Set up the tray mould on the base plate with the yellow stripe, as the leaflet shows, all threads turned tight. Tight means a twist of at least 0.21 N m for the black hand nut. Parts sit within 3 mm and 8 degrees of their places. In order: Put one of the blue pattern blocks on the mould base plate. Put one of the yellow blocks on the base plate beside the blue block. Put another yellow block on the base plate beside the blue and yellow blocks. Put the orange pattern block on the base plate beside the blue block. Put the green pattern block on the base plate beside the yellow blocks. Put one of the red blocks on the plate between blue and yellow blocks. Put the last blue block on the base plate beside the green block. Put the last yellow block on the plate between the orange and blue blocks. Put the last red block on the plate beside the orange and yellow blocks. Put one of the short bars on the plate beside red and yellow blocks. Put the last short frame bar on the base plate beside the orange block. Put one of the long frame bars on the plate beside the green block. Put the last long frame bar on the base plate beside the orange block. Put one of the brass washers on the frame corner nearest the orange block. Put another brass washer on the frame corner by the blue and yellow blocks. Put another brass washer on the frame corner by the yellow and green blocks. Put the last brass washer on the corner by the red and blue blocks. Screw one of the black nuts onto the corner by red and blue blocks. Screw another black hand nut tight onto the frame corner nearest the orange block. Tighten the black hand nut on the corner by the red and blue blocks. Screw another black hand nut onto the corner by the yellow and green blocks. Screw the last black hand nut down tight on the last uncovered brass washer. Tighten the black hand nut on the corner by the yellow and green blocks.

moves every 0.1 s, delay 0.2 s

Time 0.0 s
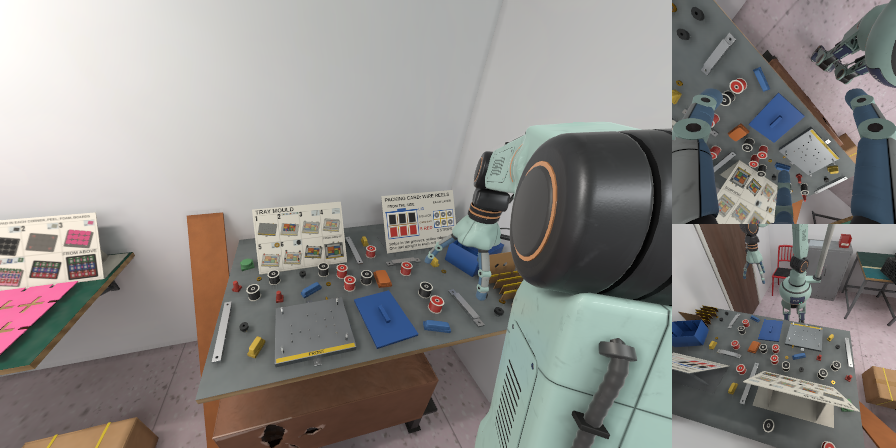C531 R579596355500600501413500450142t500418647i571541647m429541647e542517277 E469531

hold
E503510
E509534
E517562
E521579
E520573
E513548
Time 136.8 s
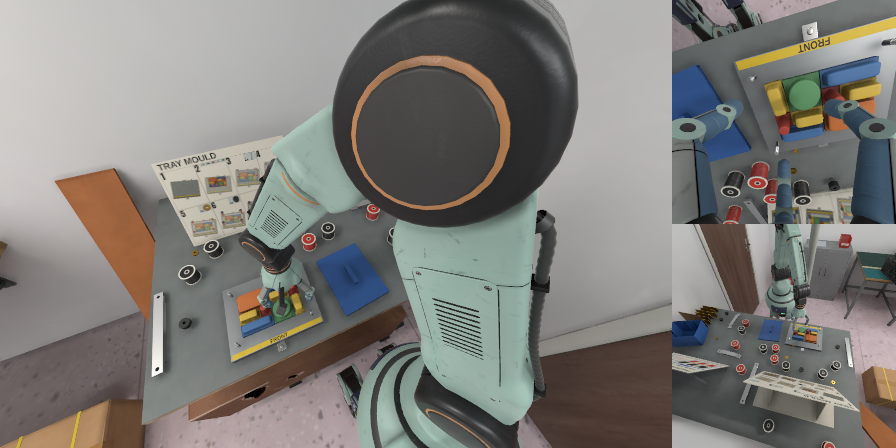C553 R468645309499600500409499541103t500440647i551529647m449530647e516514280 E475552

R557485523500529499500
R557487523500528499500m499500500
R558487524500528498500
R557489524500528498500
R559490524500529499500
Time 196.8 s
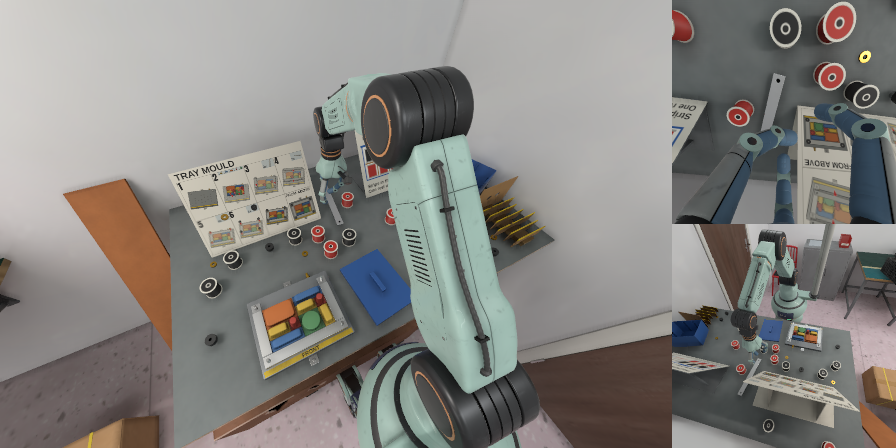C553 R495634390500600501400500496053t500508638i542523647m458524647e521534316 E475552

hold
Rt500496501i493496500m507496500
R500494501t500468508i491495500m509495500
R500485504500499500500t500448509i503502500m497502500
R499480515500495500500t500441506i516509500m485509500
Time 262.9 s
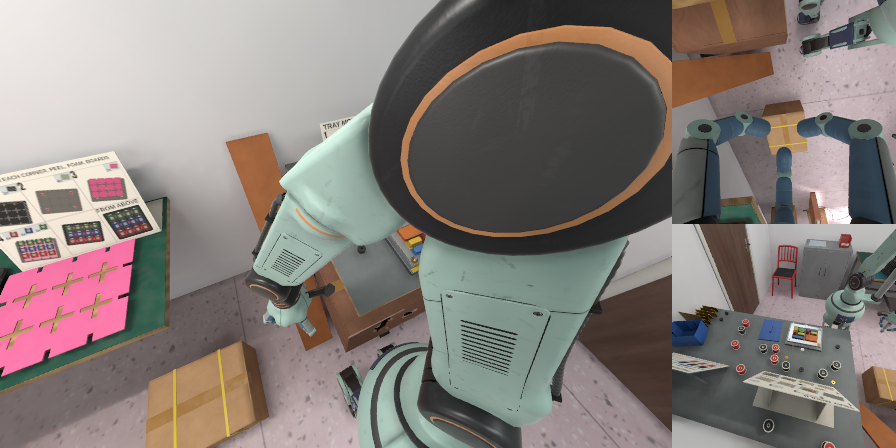C553 R474648293500600499471499404033t500475633i521512633m479512633e517512274 E475552

R538501548501519499500
R539501550501519499500
R539501550501518499500
R539502550501518499500
R538502550501518499500
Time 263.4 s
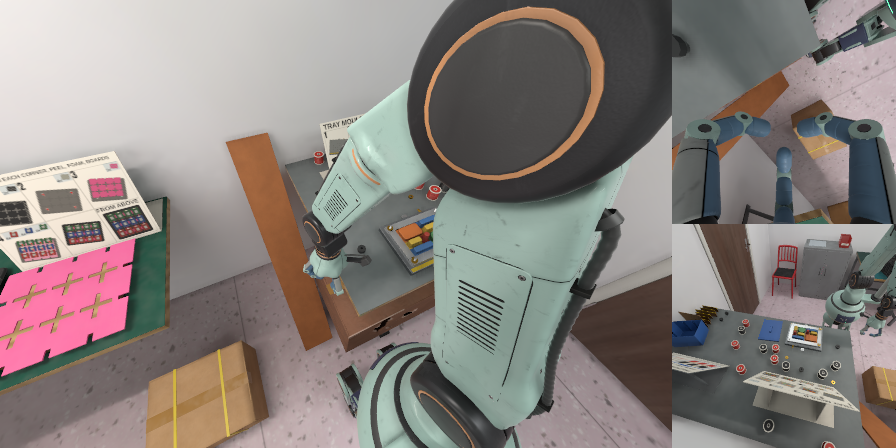C553 R495648319499600499438499422033t500475633i521512633m479512633e524512282 E475552

R538502550501518499500
R538502549501518499500
R539503551501518499500
R538503549501518499500
R538503550501518499500
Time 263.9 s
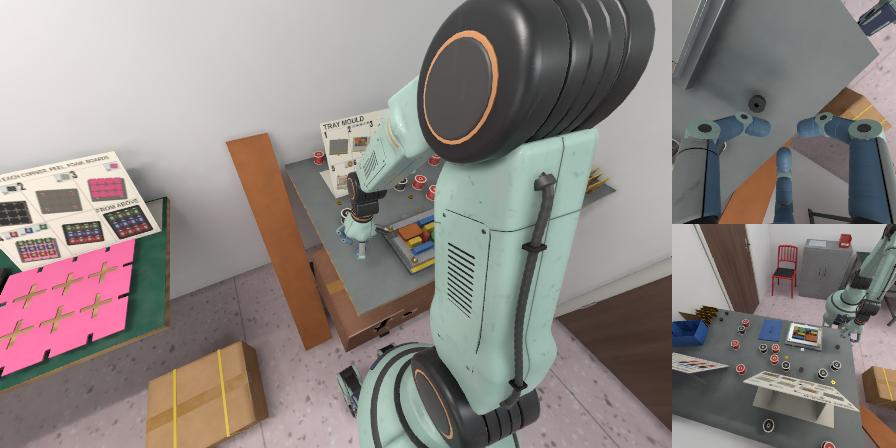C553 R517649346499600499415499448033t500475633i521512633m479512633e530516294 E475552

R538503550501518499500
R539504550500518499500
R538505550500518499500
R537505549501519499500
R538505550501519499500
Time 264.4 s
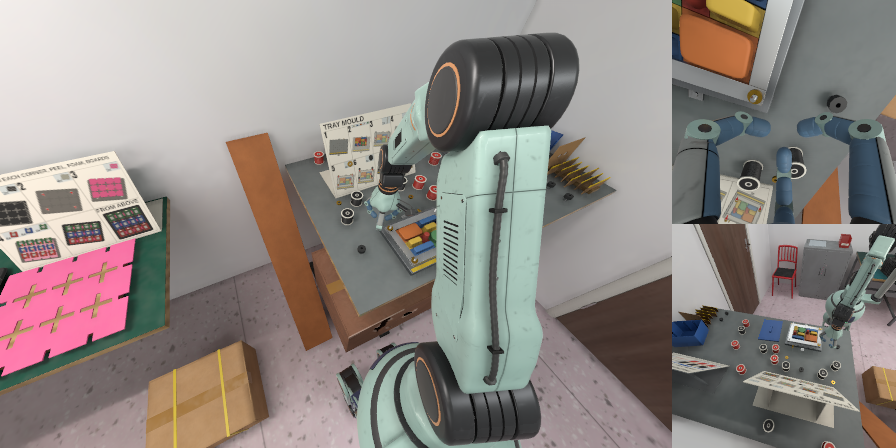C553 R539651373500600499402499479033t500475633i521512633m479512633e537526310 E475552

R538506549501520499500
R539508550501521499500
R538509549501521500500
R537510548501522500500
R534512545501524499500
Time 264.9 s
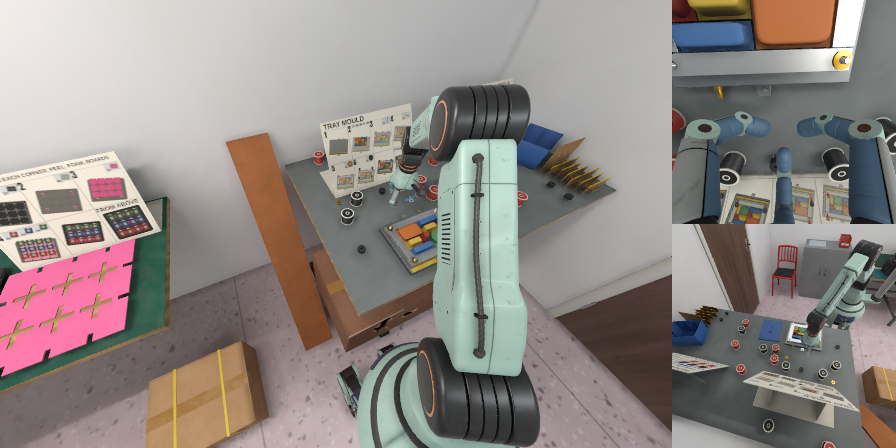C553 R560654400500600499402500518033t500475633i521512633m479512633e547542326 E475552

R531515541501525499500
R523516530501520500500
R513516518501514500500
R505510507501507499500
hold
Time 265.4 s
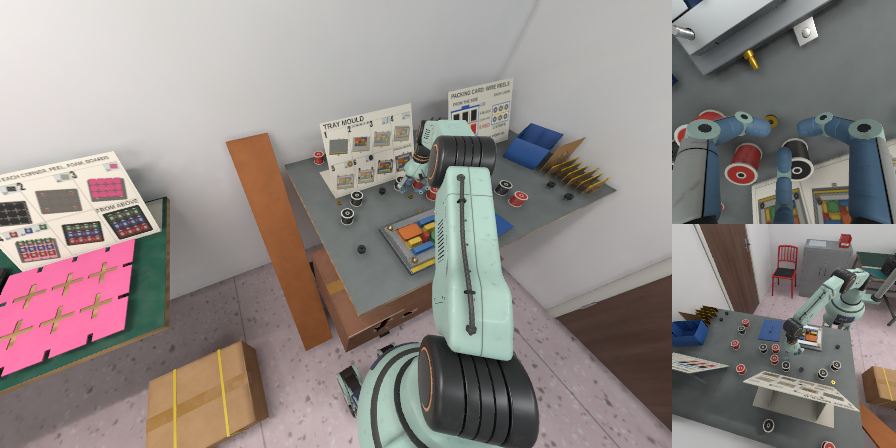C553 R576661419499600499417500555033t500475633i521512633m479512633e558568339 E475552

R500499501501500500500
hold
R500500500
hold
hold
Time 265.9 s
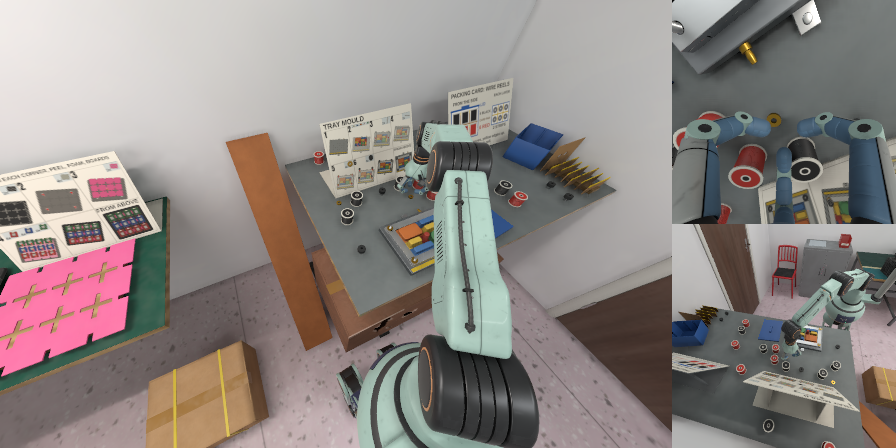C553 R577663421500600500419500558033t500475633i521512633m479512633e559572341 E475552

R506502504
R512505507
R511511506
R506516504
R502516501501500499500
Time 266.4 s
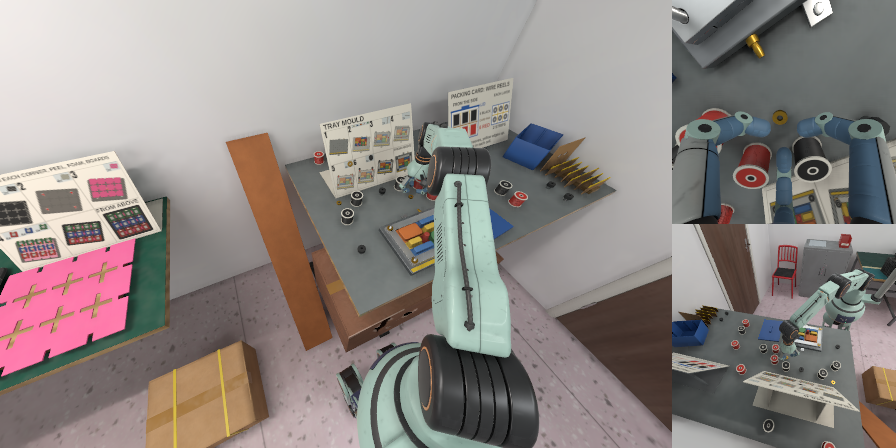C553 R580664422500600500419500558033t500475633i521512633m479512633e561576341 E475552

R500514500
R499513500
R500516500
R500514500
R500511500
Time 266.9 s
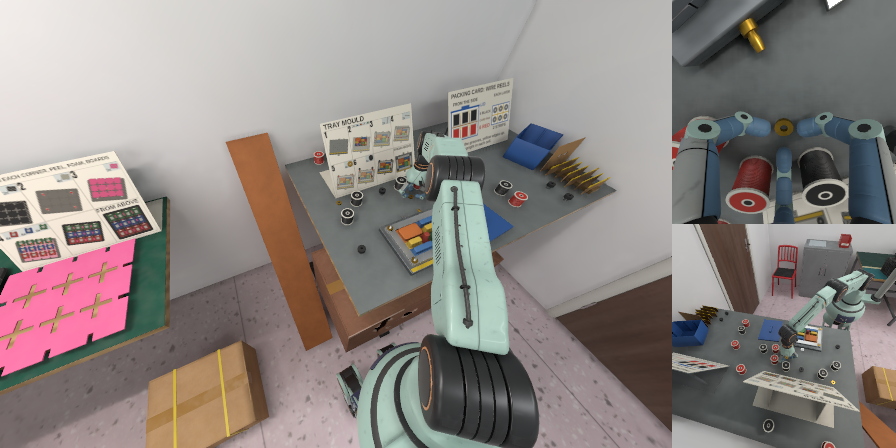C553 R581672423501600500419500558033t500475633i521512633m479512633e562582343 E475552

R500507500
hold
Rt500500501i500501501m499501501
hold
Ri500501502
Rm499501502
hold
Rm498501502
R500506500t500500502i501501503
R500501500
R500494500
R500487500m498500502
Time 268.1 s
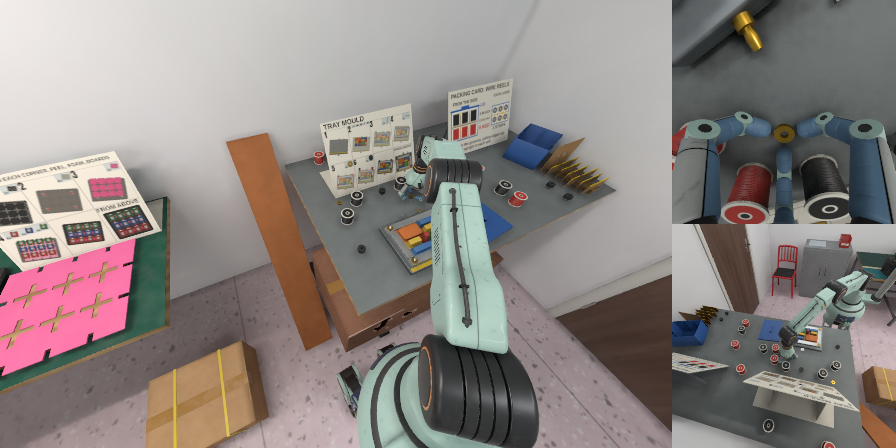C553 R581675424501600501419500558032t500476632i521512632m479512632e562584343 E475552

R500481500t500500499i500501500m500499500
R500482500i500500499
R500485500
R500493500i500499499m501500499
hold
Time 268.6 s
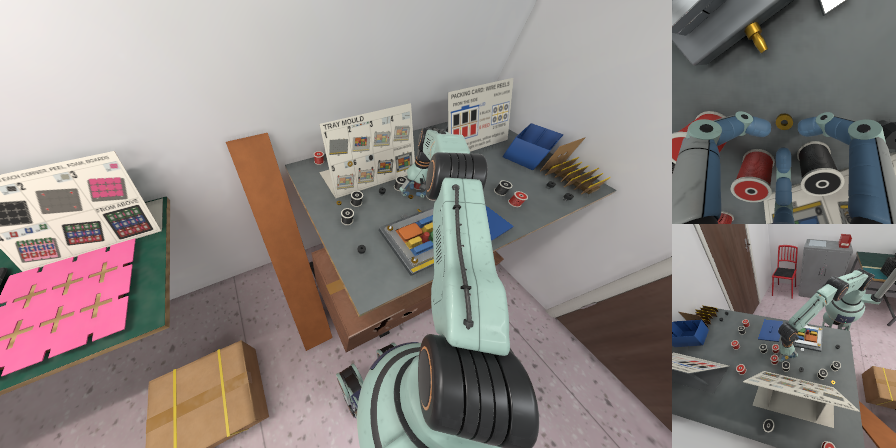C553 R581668423501600501419500558034t500476633i522513634m478512634e561579342 E475552

hold
hold
hold
R499506499
R499512498499500501500
R500516499
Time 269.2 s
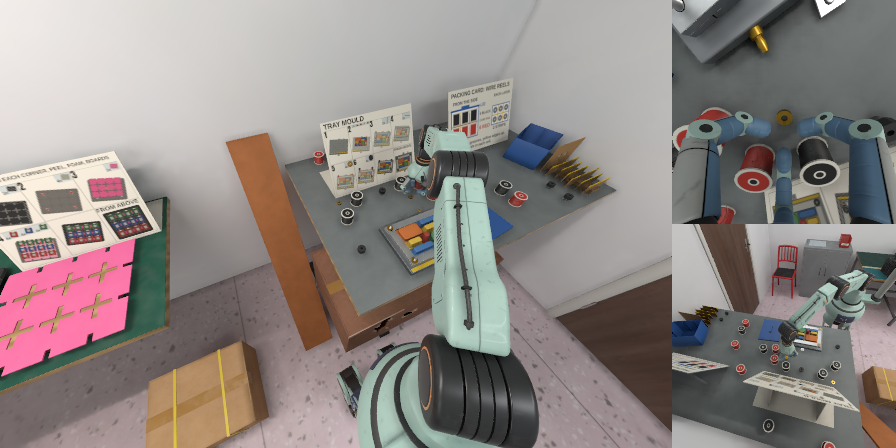C553 R581666423501600501419500558033t500476633i521512633m479512633e561578342 E475552

R500519500
R500517500
R500512500
R500505500
hold
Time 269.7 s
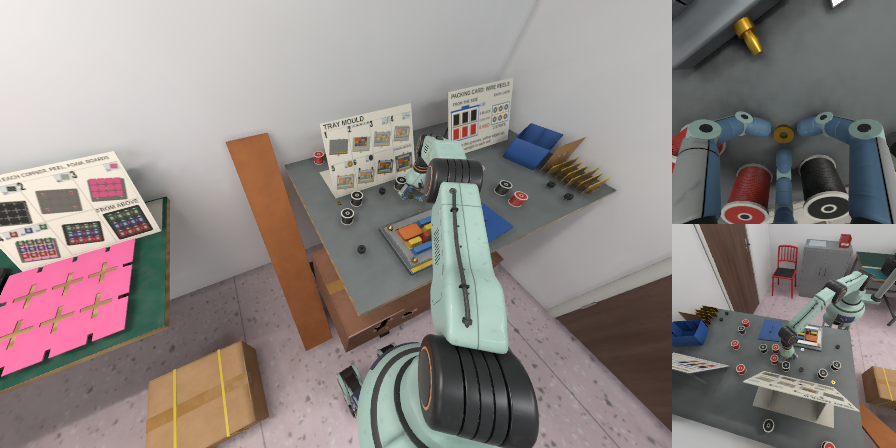C553 R581674423500600500419500558033t500476633i521512633m479512632e562584343 E475552

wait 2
Ri500501501
hold
Rt500499501
Rm500501502
Rt500504501i496498501m504498501
R500503500
R500502500t500504500i496498500m504498500
Rt500503500i496498500m504498500
R500501500t500503500i496498500m504498500
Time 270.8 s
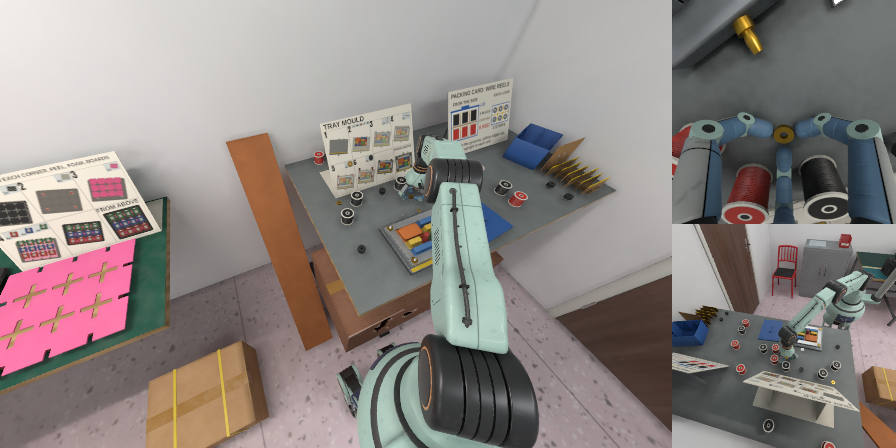C553 R581674423500600500419500558027t500479633i519511632m481511632e562584343 E475552

Rt500503500i496498500m504498500
Rt500503500i496498500m504498500
Rt500499500i501500500m504498500
Rt500500499i499499499m501499499
R500501500t500502498i496497497m503498497
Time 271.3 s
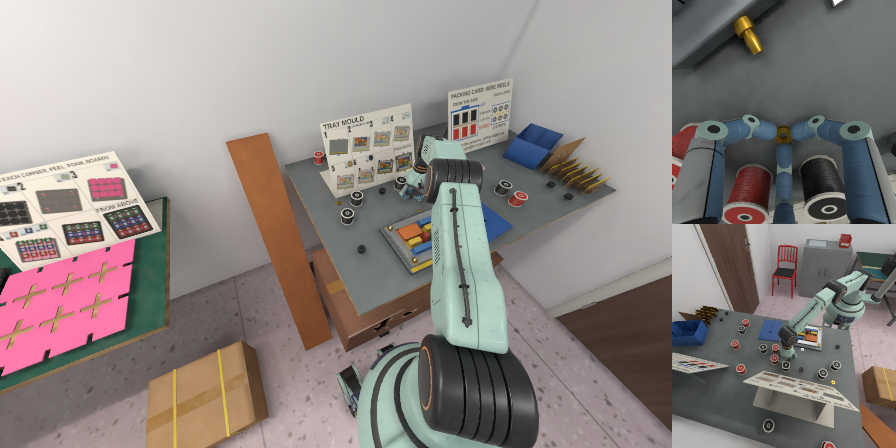C553 R581674423500600500419500558017t500483633i514509633m487508632e562584343 E475552

Rt500503498i495497497
Rt500503499i496498498m502498499
hold
R500500500
Rm503498498
R500499500
R501491498500503500500i496497498
R503481494500506500500
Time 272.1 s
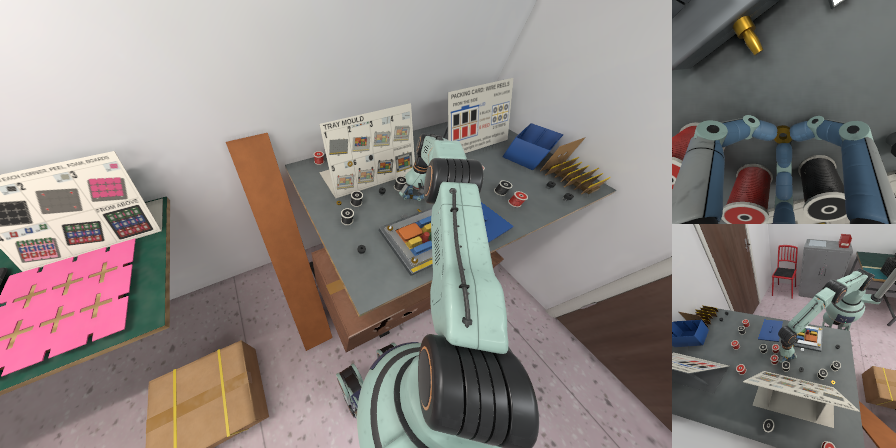C553 R581674423500600500419500558016t500483632i514508632m487508632e562584343 E475552

R507472485500514500500
R512468475500523500500
R518468464500529500500
R522471455500531500500
R524477451499531500500
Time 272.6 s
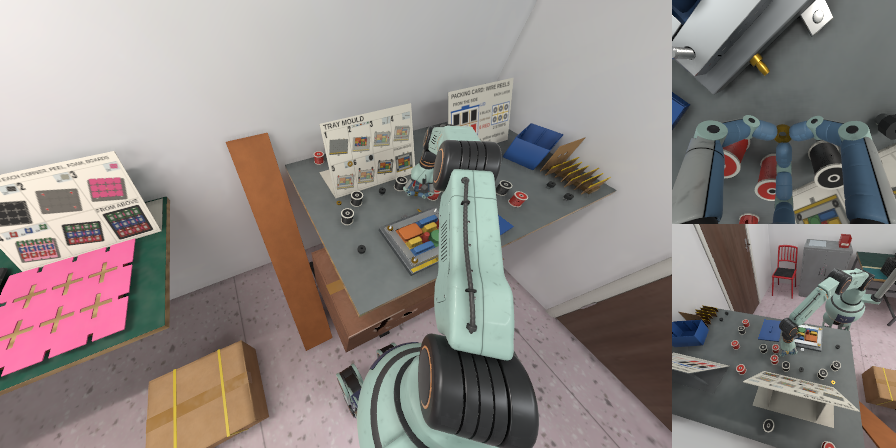C553 R584664416500600500433500574016t500483632i513508632m487507632e562568339 E475552

R525483449499532500500
R525488449499532500500
R526492447499532500500
R526497447499532500500
R526502449499533500500
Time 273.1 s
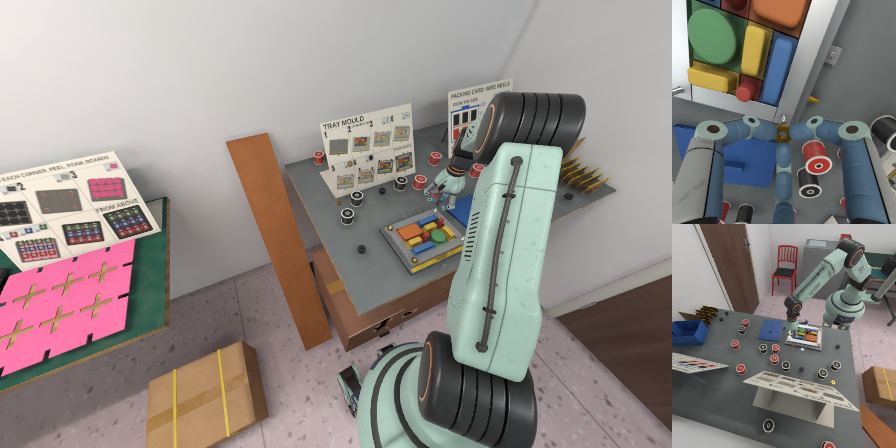C553 R597652390500600501487499599016t500483632i513508632m487507632e566542323 E475552

R523509453499534500500
R519515460499532500500
R513518475499523500500
R507517488500514500500
R502511495500507500500
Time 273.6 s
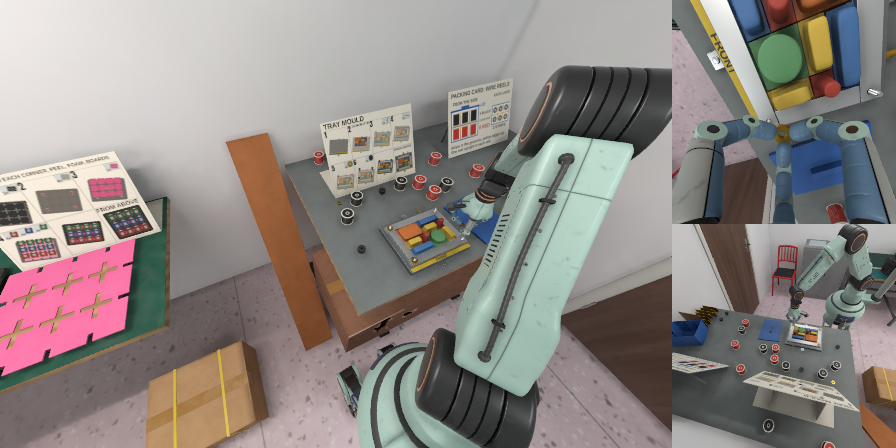C553 R609655364500600501547499588016t500483632i513508632m487507632e572533313 E475552

hold
hold
hold
hold
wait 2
R501500501
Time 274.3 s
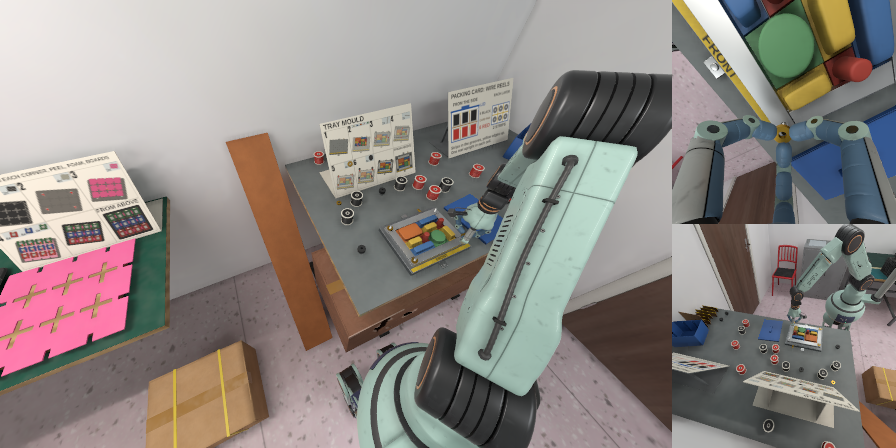C553 R611660360500600501558499581016t500483632i513508632m487507632e574534313 E475552

R502501502500500501500
R503502501
R502503500
R500503500
R499503500
R500504500
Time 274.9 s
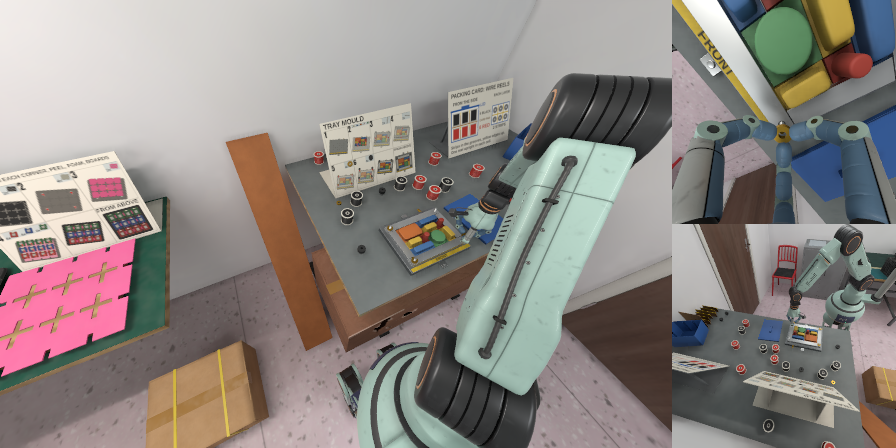C553 R612661361499600501558500581016t500483632i513508632m487507632e575535314 E475552

R500505500
R500505500
R500505500
R500505500
R500504500
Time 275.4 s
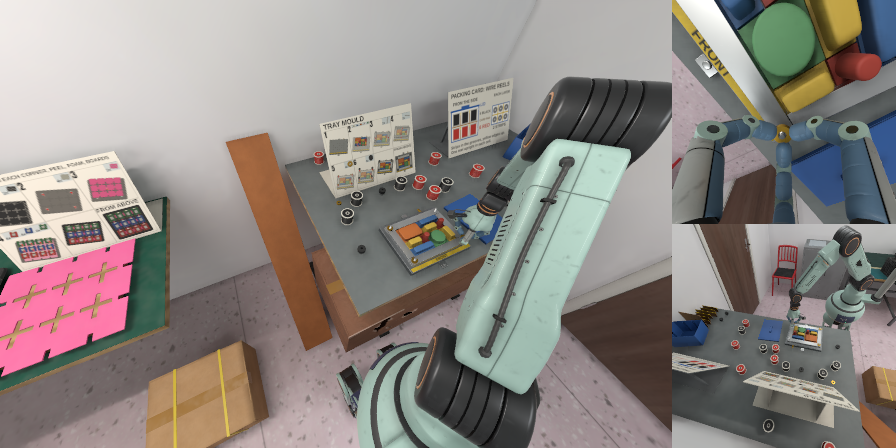C553 R612663361499600501558500581016t500483632i513508632m487507632e575536314 E475552

R500503500
hold
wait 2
Rt500501499i499499499m502499499
Rt500499500i499500500m501500500
Rt500498500i502501500m498501500
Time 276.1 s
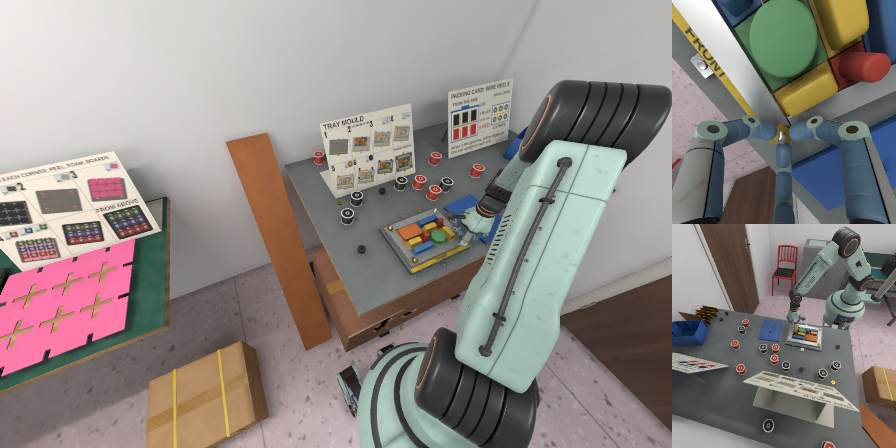C553 R612665361499600501558500581016t500483632i513508632m487507632e576537315 E475552

Rt500496500i504502500m496502500
Ri505503500m495503500
Rm496503500
hold
Ri501501500
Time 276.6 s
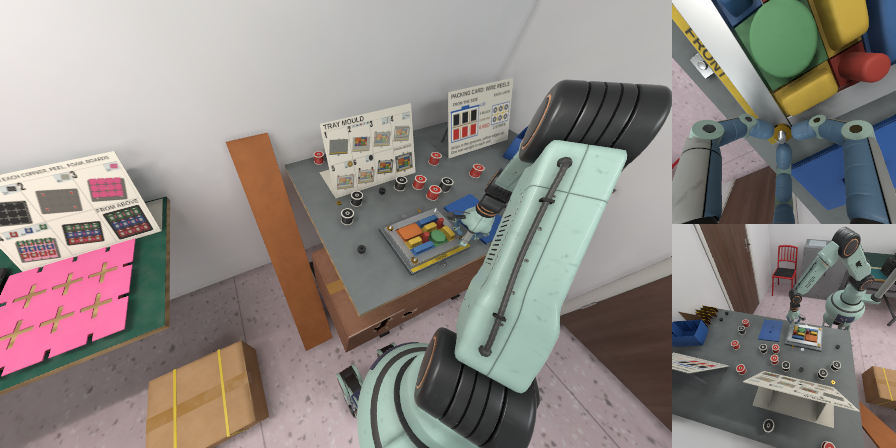C553 R612665361499600501558500581021t500480632i516509632m485509632e576537315 E475552

Rm499500501
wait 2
R500490500t500497500i503501500m498501500
R497479501500499500500
R486473507500495500500m498501500
R472474513499492500500
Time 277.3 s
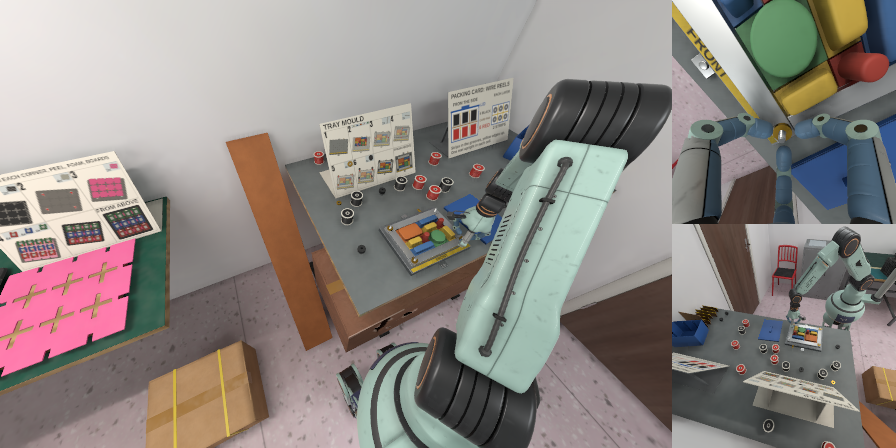C553 R612663361499600501558500581028t500478632i519511632m481511633e575536314 E475552

R459478520499490500500
R451483524500489500500
R447487525500489500500
R446490525500490500500
R446492526500490500500
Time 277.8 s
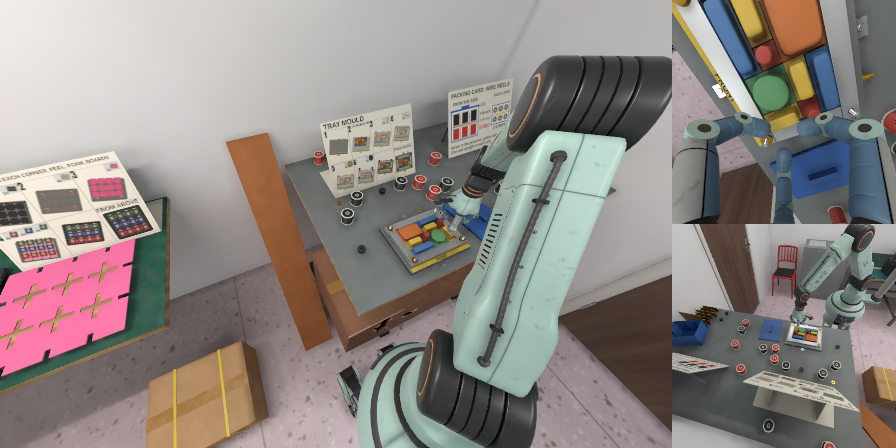C553 R595650369499600500546500589033t500475632i521512632m479512633e564530312 E475552

R446493525500490500500
R447495525500491501500
R447497525500491501500
R446499526500491501500
R446500526500491500500
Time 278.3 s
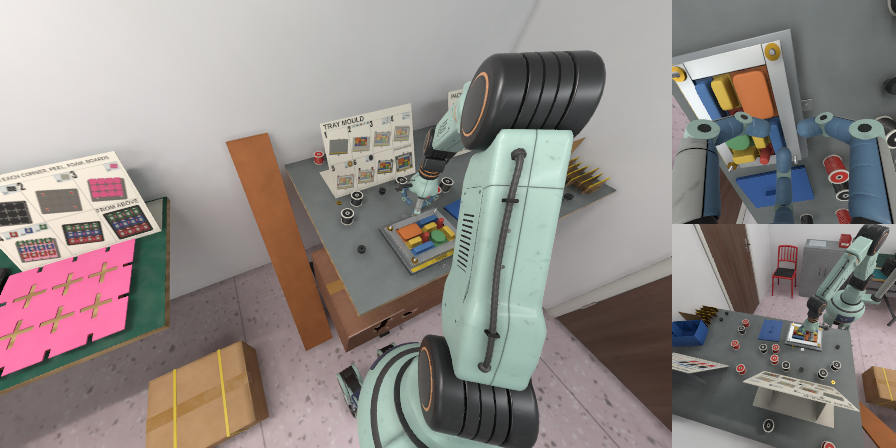C553 R565646383500600500528500596033t500475632i521512632m479512633e550530316 E475552

R447502525501491500500
R445504526501490501500
R446505526500490501500
R446508526500490500500
R447513525500490500500
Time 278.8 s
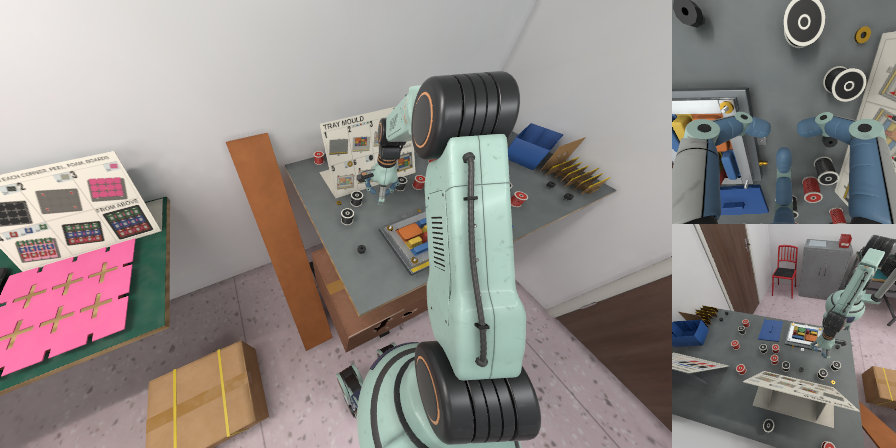C553 R536646397500600500511500599033t500475632i521512632m479512633e537538323 E475552

R449517524500490501500
R456522521501489501500
R465527517501490501500
R478526511501493500500
R490521505501496500500
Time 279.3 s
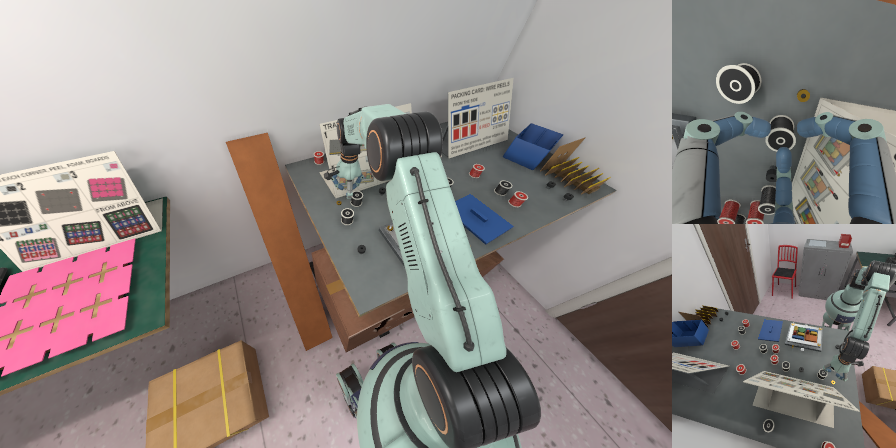C553 R508654411501600499491501600033t500475632i521512632m479512633e524557333 E475552

R497512502
hold
hold
hold
hold
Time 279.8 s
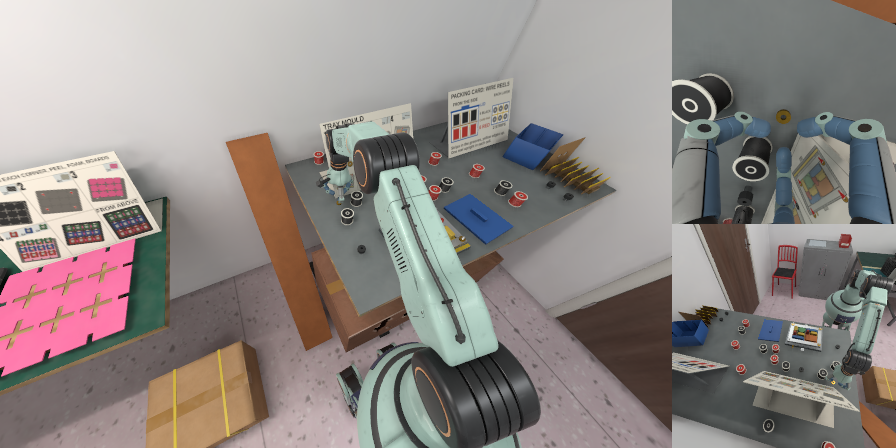C553 R502663414501600500484500599033t500475632i521512632m479512633e521566337 E475552

R501507500
R501515500
R501521500
R500522500
R500519500
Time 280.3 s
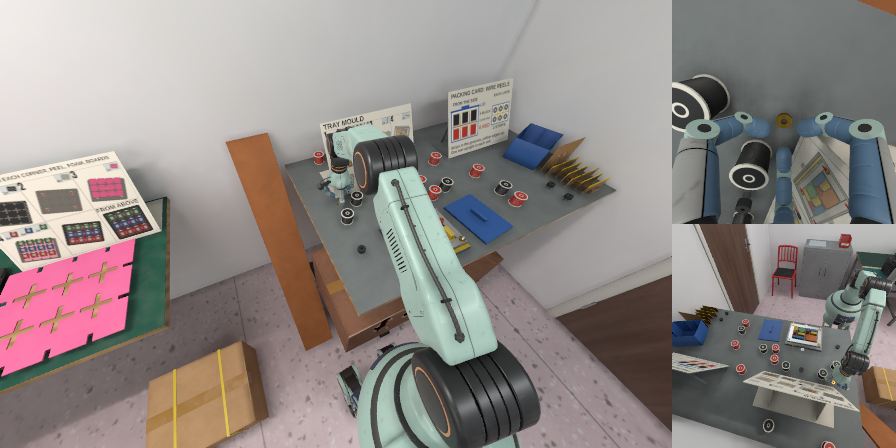C553 R502667414501600500484500599033t500475632i521512632m479512633e521568337 E475552

R500515500
R500508500
hold
Ri500501501
Rt500500501
Rm499501501
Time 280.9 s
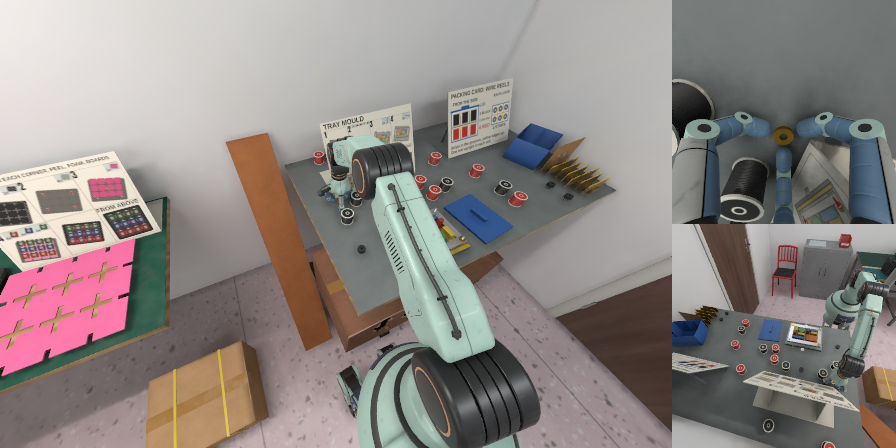C553 R502675414500600500484500599033t500475632i521512632m479512632e520573339 E475552

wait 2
Rt500505501i496498501m504498501
R500502500t500505500
R500502500i496498500m504498500
R500501500t500503500i496497500m504497500
Rt500503500i496498500m504497500
Rt500503500i496498500m504498500
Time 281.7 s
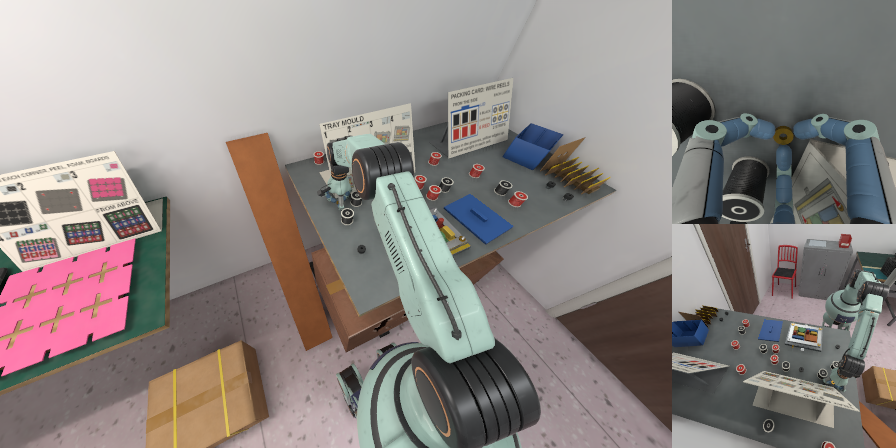C553 R502675414500600500484500599023t500481632i517510632m483510632e520573339 E475552

Rt500504500i496498500m504498500
Rt500500499i499500499m501499499
Rt500501498i497498497m504498497
Rt500502498i496497497m504497497
Ri496498498
hold
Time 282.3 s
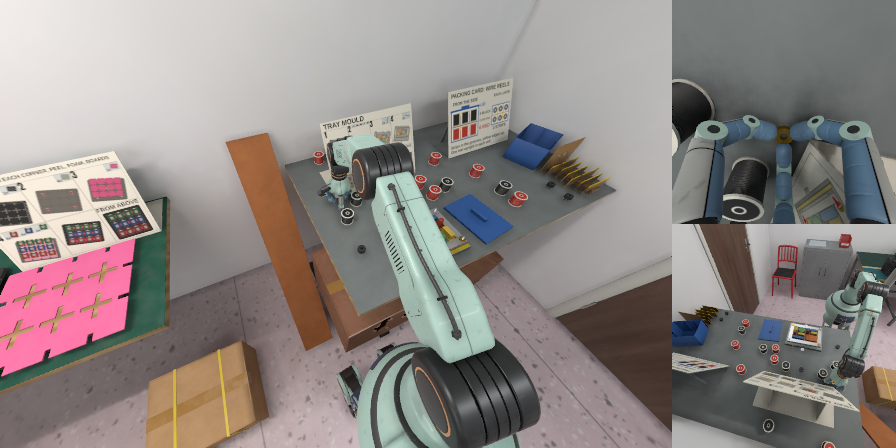C553 R502675414500600500484500599017t500483632i514508632m486508632e520573339 E475552

Rm504498498
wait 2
R500491500
R501481499
R507471498500499501500
R516466497500498501500
R529467495500497500500
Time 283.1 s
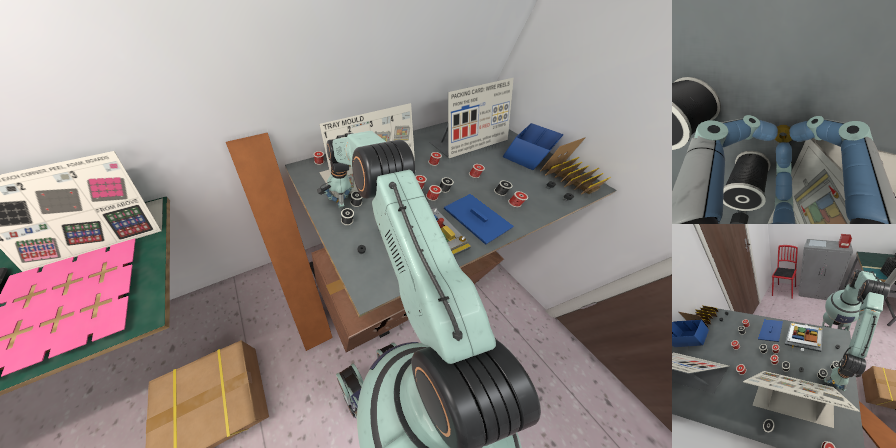C553 R502671414500600500484500599016t500483632i513508632m487508632e521570338 E475552

R541472492500496500500
R548478490500496500500
R552482489499496500500
R553487490499496499500i497497498m503498498
R553490490500497499500
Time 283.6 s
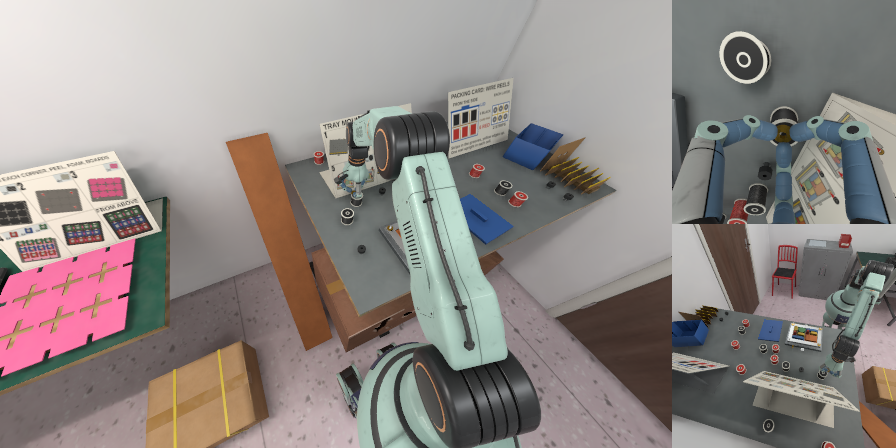C553 R520655410499600501478499598016t500483632i513508632m487508632e530553333 E475552

R553493489500497500500
R554495489499496500500t500502499i498497498m502499499
R554497489499496499500t500501499i499498499
R553499490500497499500
R553501490500497500500
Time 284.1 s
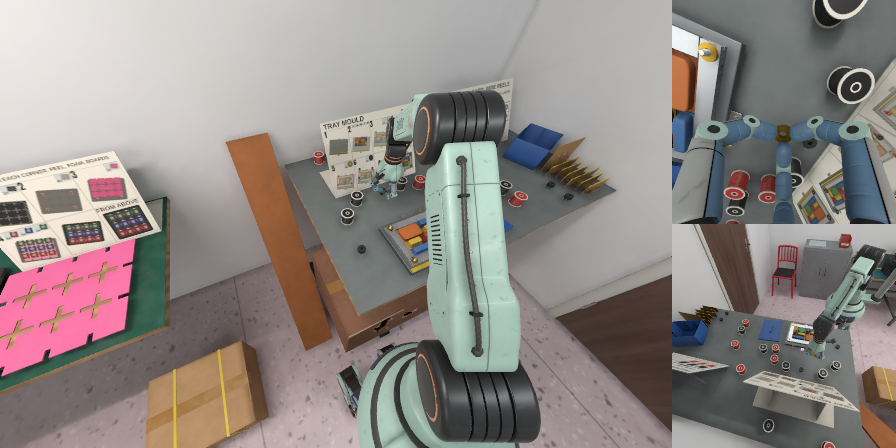C553 R549650404499600500471499596016t500483632i513508632m487507632e544544328 E475552

R554503489499496500500m501499499
R554507489499496499500
R552510490500496499500
R545513491500496500500t500503499i497498499m502498499
R539516492500496500500
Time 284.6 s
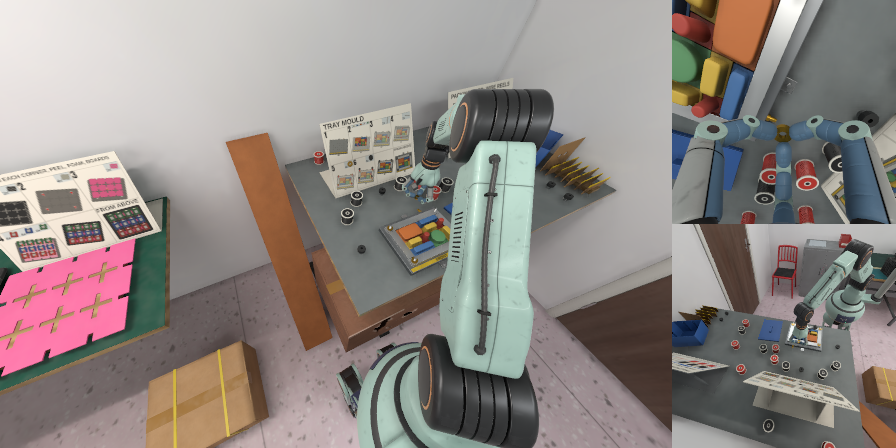C553 R578651398500600500465500594016t500483632i514507632m487507632e557544326 E475552

R525517495500497499500
R512516497500498499500t500502499i498498498
R505510499
hold
Rm503499499
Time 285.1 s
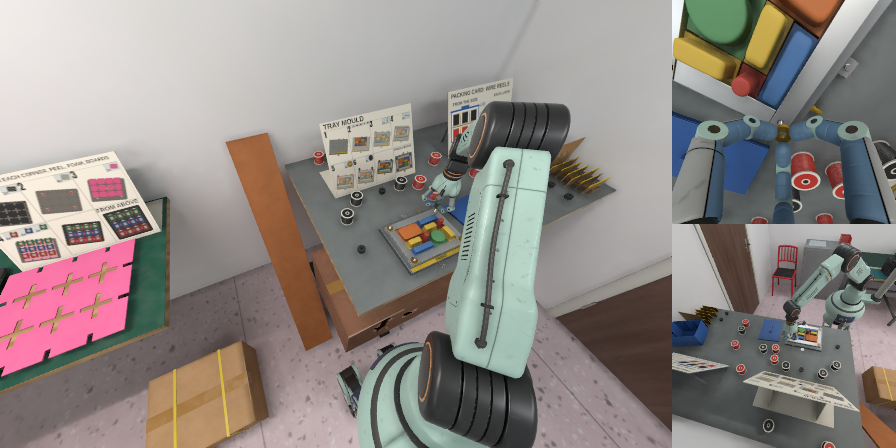C553 R596659394500600500459500591016t500483633i513507632m486507632e567549328 E475552

hold
hold
hold
hold
hold
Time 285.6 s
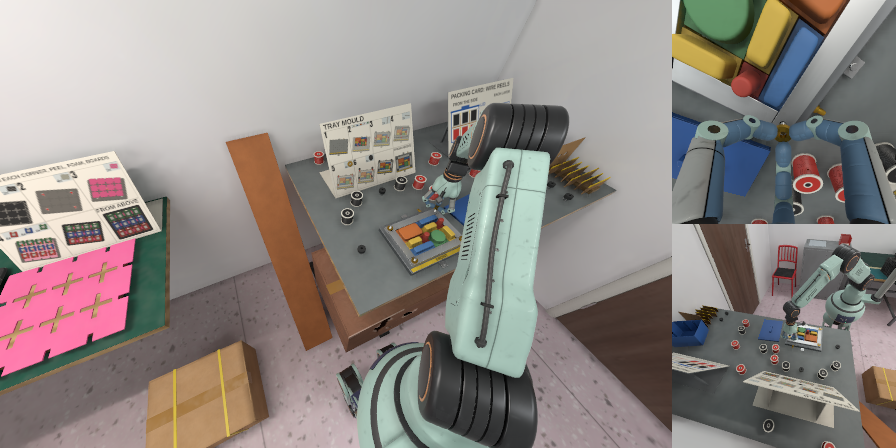C553 R596660394500600500459500591016t500483633i513507632m487507633e567549328 E475552

R500501501
R500502501500500499500
R500503501
R500503500
R500504500
R500504500
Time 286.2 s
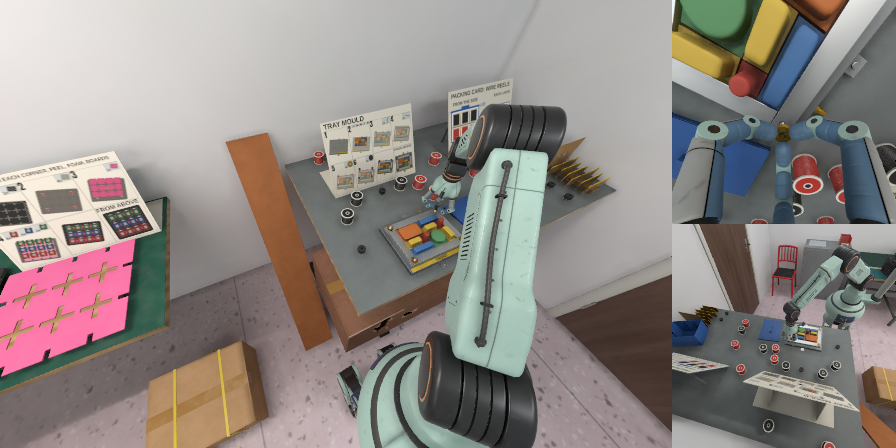C553 R596661394501600500459501591016t500483633i513507632m487507633e567549328 E475552

R500504500
R500504500
R500505500
R500505500
R500504500
